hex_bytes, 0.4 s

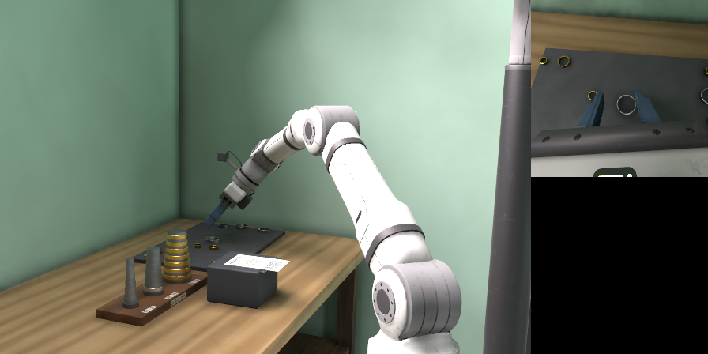R -132 392 1646, -64 77 9, 15 1 99, 46. Base. Camera 465, 0 17 99, 100 -2 0

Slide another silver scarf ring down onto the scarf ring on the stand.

7C585C850800800800943800800800
